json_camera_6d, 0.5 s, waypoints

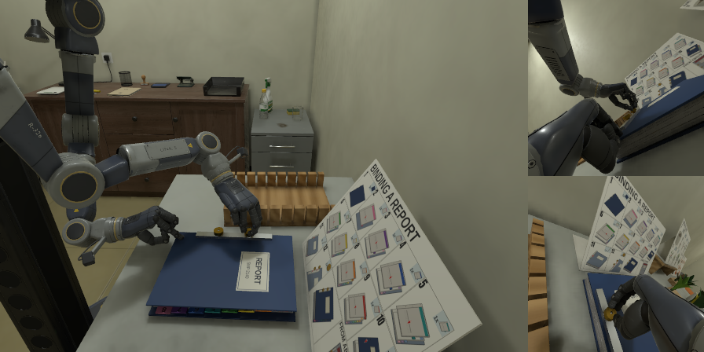R -38 135 786, 12 93 36, 70 18 -69, 4, tips 4 38 121, 23 56 124, 6 59 125, -10 43 56, -22 42 51. L -222 158 794, 80 45 38, -57 76 30, 0, tips 21 -44 80, 17 -48 125, 6 -43 74, -10 -40 66, -22 -39 60. Base. Camera 561, 1 -88 -48
{"right": {"position": [-0.038, 0.135, 0.786], "rotation": [0.702, -0.335, 0.628, 0.702, 0.176, -0.690], "gripper": 0.004, "thumb": [0.004, 0.038, 0.121], "index": [0.023, 0.056, 0.124], "middle": [0.006, 0.059, 0.125], "ring": [-0.010, 0.043, 0.056], "little": [-0.022, 0.042, 0.051]}, "left": {"position": [-0.222, 0.158, 0.794], "rotation": [0.156, 0.460, -0.874, -0.573, 0.763, 0.299], "gripper": 0.000, "thumb": [0.021, -0.044, 0.080], "index": [0.017, -0.048, 0.125], "middle": [0.006, -0.043, 0.074], "ring": [-0.010, -0.040, 0.066], "little": [-0.022, -0.039, 0.060]}, "base": [0.000, 0.000, 0.000]}

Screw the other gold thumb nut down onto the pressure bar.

{"right": {"position": [-0.039, 0.138, 0.788], "rotation": [0.760, -0.304, 0.574, 0.641, 0.210, -0.738], "gripper": 0.000, "thumb": [0.016, 0.054, 0.116], "index": [0.021, 0.048, 0.121], "middle": [0.006, 0.048, 0.120], "ring": [-0.010, 0.044, 0.056], "little": [-0.021, 0.042, 0.051]}, "left": {"position": [-0.223, 0.163, 0.800], "rotation": [0.157, 0.469, -0.869, -0.588, 0.751, 0.299], "gripper": 0.000, "thumb": [0.021, -0.044, 0.080], "index": [0.024, -0.025, 0.112], "middle": [0.006, -0.043, 0.074], "ring": [-0.010, -0.040, 0.066], "little": [-0.022, -0.039, 0.060]}, "base": [0.000, 0.000, 0.000]}
